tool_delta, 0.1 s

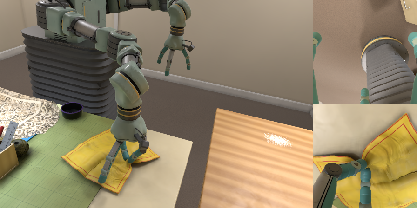R -30 490 511, 4 100 -3, -100 4 1, 68, tips 0 -5 144, 94 55 129, -9 7 145. L 111 396 1025, 0 100 0, -29 0 -96, 142, tips 0 82 147, 71 -41 147, -71 -41 147. Camera 1273, 5 50 86, 99 -10 0

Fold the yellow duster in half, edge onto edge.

R497502498507504500485t500507496i500500500m511492494 L500500500500500500500
